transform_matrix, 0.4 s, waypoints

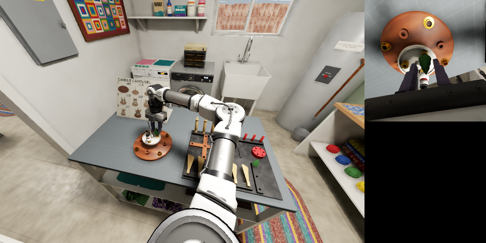R 705 269 943, -19 5 -98, -23 -97 -1, 34. Base. Camera 252 18 1441, 73 16 -66, 21 -98 0
matrix: 0.956 -0.226 -0.186 0.705 -0.221 -0.974 0.048 0.269 -0.192 -0.005 -0.981 0.943; gripper: 0.034
base: 0.000 0.000 0.000

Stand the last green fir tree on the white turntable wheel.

matrix: 0.957 -0.221 -0.187 0.711 -0.216 -0.975 0.047 0.267 -0.193 -0.004 -0.981 0.971
